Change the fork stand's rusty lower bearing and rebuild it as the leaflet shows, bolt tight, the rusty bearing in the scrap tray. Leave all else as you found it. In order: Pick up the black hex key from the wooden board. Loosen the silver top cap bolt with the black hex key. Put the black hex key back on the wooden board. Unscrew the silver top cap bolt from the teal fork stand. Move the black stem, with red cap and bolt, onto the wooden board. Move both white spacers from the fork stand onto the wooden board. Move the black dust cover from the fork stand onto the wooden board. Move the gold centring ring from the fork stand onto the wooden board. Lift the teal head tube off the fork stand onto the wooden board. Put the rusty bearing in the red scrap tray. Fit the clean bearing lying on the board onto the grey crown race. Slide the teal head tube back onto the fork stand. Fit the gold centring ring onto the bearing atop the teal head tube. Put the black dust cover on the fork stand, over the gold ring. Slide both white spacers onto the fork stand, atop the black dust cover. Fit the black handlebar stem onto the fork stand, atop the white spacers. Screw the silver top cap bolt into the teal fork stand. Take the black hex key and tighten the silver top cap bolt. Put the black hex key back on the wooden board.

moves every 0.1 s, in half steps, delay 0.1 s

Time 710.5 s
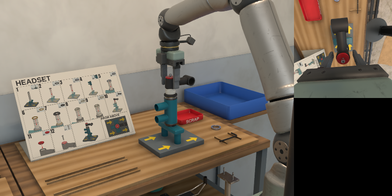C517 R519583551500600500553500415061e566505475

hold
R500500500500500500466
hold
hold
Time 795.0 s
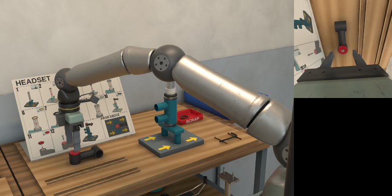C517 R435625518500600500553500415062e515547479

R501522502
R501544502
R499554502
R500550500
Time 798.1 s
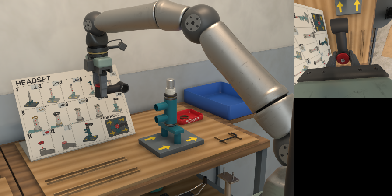C517 R463581529500600501553500415038e538520478

R606462542
R605462540
R605464540
R605464540
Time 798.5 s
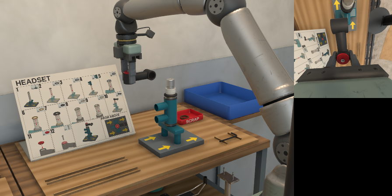C517 R486573538500600501552500415038e553510476

R606464542
R605470540
R598484538
R568514526e519490494
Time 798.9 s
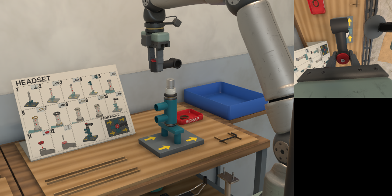C517 R510566547500600501552500415038e564505474

R533540513
R509542504
R505530503
R500516500
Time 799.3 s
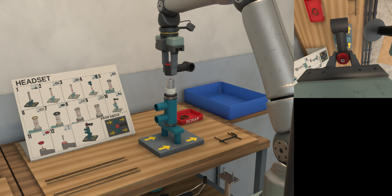C517 R520572551501600501553500415038e567504474

hold
hold
R500498500
hold
R500506500
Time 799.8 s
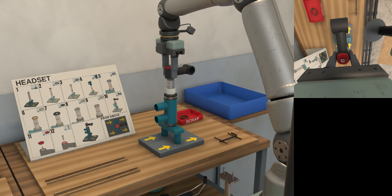C517 R520574551501600501552500415038e567504474

R500512500
R500516500
R502516499
R502514499
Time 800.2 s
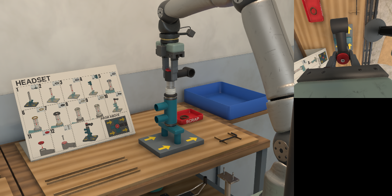C517 R520577551501600501552500415038e567504475

R500514500
R500516500
R500518500
R500516500
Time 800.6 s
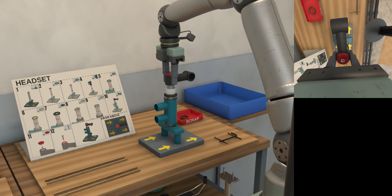C517 R520580551501600501552500415038e567504475

R500514500
R500508500
hold
hold
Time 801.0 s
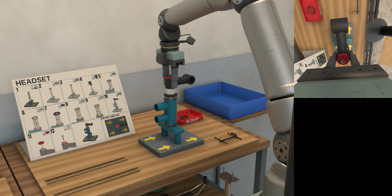C517 R520583551501600501552500415038e567505476

R500500500500502500524
hold
hold
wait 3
R500488500500476500500
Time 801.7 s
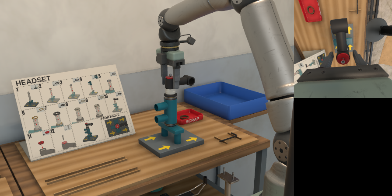C517 R520583551501600501552500414062e566505476

R500476500500450500500
R500462500498424501500
R500456500498404501500
R500468500499394502500
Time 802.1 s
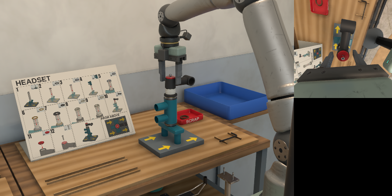C517 R520578551501600500578500438062e568504476

R500482500499390502500
R500492500500394500500
R500494500500406500500
R500496500500432500500
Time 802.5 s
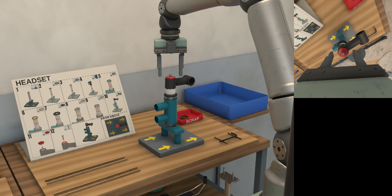C517 R520573551500600500599500514062e572505477

R500498500500460500500
R499500498500480500500
hold
hold
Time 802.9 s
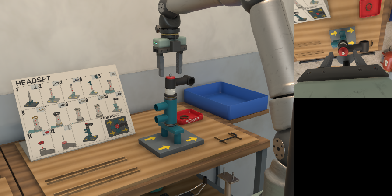C517 R520572550500600500587500548062e573505478

hold
R500500500500502500460
R500500500500500500460
R500500500500500500460
R500500500500500500474
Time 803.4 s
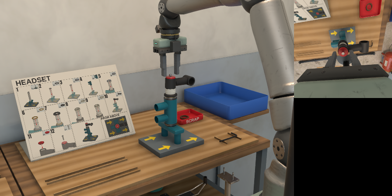C517 R520573550500600500587500548026e573505478

hold
hold
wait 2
R500500500500550500500
R500500500500600500500
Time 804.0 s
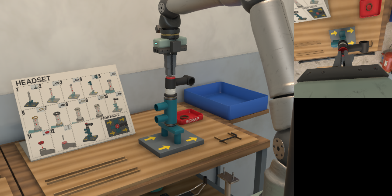C517 R520573551500600500587500548008e573505478

R500500500500614500500
R500500500500616500500
R500500500499616498500
R500500500499616498500
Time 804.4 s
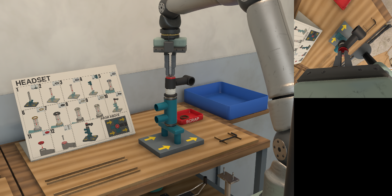C517 R520573550499600500595501470008e570504476

R500500500500616500500
R500500500500618500500
R500500500499618498500
R502500499499616498500
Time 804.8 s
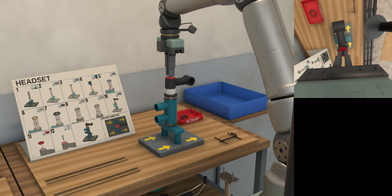C517 R520573551499600500536500407008e567504474

R502500499500616500500
R502500499500616500500
R502500499498616501500
R502500499498618501500
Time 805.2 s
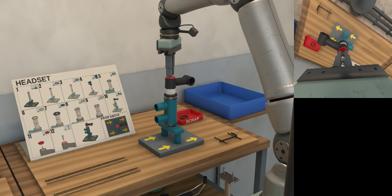C517 R520573551500600501450500413008e564504472

R502500499499618498500
R501500498499616498500
R501500498500616500500
R499500498498616501500
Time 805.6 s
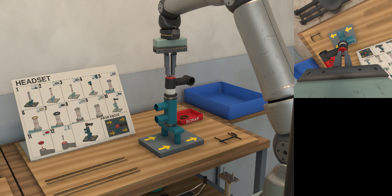C517 R520573551500600500401500485008e561504470

R499500498498616501500
R499500498500616500500
R499500498500618500500
R499500498500616500500
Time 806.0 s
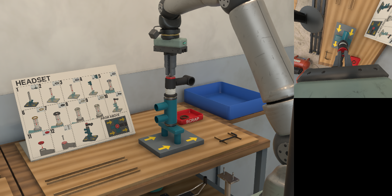C517 R520573551500600500426500567008e557504469

R500500500500616500500
R500500500500616500500
R500500500500616500500
R500500500500616500500
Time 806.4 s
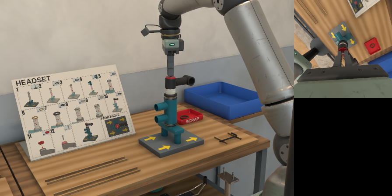C517 R520573551500600500506500600008e553505467

R498500501500618500500
R500500500500608500500
R500500500500566500500
R500500500500524500500
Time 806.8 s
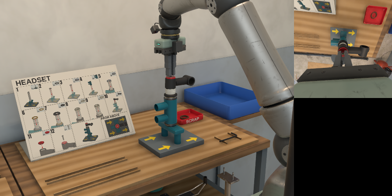C517 R520573550500600500580500560008e549506465

hold
hold
R501500502500498500510
hold
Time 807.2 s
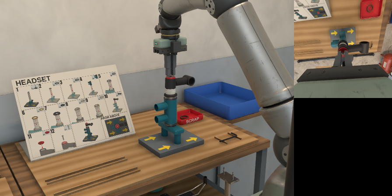C517 R520573550500600500586500551008e549506465

R500500500500492500500
R499500498500452500500
R500500500500406500500
R500500500500386500500
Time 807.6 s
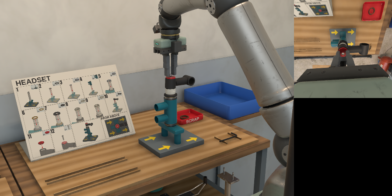C517 R520573551500600500577500564018e550506465

R500500500500384500500
R500500500500384500500
R500500500500384500500
R500500500500384500500
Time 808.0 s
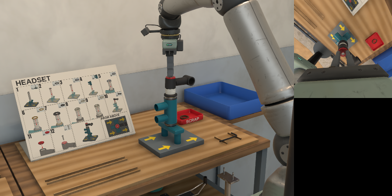C517 R520573551500600500499500600018e554505467

R500500500500384500500
R500500500500384500500
R500500500500382500500
R500500500498384501500
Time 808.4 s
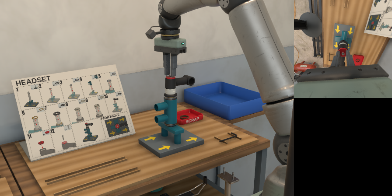C517 R520573551500600501422500562018e558504469

R500500500498384501500
R500500500500384500500
R500500500500382500500
R500500500500382500500
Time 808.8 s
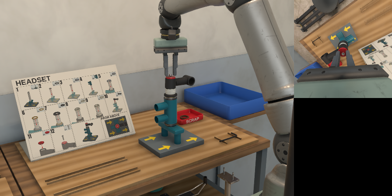C517 R520573551500600500402500478018e561504471

R500500500500384500500
R500500500500384500500
R500500500500384500500
R500500500500384500500
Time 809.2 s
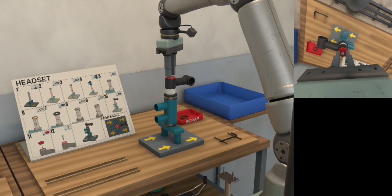C517 R520573551500600500456500410018e565504473

R500500500500384500500
R500500500500382500500
R500500500500384500500
R500500500500384500500
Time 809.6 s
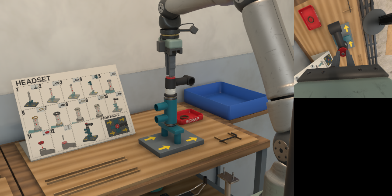C517 R520573551500600500543500410018e568504475

R500500500500384500500
R500500500501384502500
R500500500500384500500
R500500500500384500500e509504508
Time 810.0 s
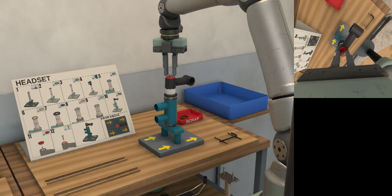C517 R520573551500600500597500476018e571504477

R498500501500392500500
R500500500500432500500
hold
R500500500
